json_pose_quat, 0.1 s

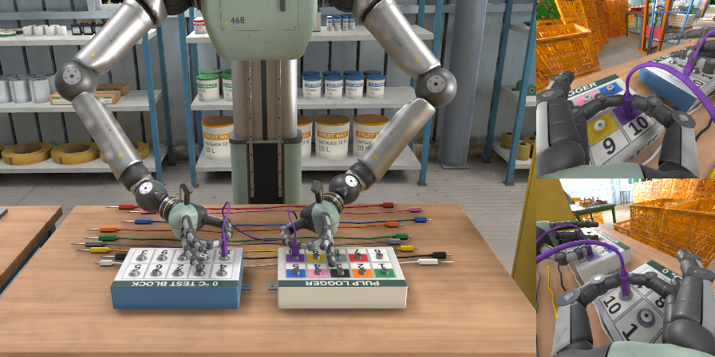R 531 -71 99, 58 79 -20, 81 -59 2, 7, tips 0 -14 130, 23 78 145, 0 10 131, -23 78 145. L 530 85 85, 82 -52 -22, -56 -82 -11, 7, tips 0 15 130, 23 -78 145, 0 -10 131, -23 -87 141. Base. Camera 1563 67 671, -92 -3 -38, -3 100 -2
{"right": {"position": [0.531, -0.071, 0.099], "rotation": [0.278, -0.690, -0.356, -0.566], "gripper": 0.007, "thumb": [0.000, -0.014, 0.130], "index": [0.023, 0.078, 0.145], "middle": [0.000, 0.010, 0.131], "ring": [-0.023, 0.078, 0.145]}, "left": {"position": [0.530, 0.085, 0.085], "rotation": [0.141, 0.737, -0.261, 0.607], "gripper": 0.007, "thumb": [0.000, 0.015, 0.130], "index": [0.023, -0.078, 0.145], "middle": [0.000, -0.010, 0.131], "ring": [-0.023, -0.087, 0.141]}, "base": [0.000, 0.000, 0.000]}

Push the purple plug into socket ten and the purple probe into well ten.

{"right": {"position": [0.530, -0.072, 0.093], "rotation": [0.276, -0.697, -0.359, -0.556], "gripper": 0.000, "thumb": [0.000, -0.013, 0.130], "index": [0.023, 0.077, 0.145], "middle": [0.000, 0.009, 0.131], "ring": [-0.023, 0.077, 0.145]}, "left": {"position": [0.529, 0.088, 0.080], "rotation": [0.135, 0.743, -0.267, 0.599], "gripper": 0.000, "thumb": [0.000, 0.014, 0.130], "middle": [0.000, -0.009, 0.131], "ring": [-0.023, -0.088, 0.141]}}
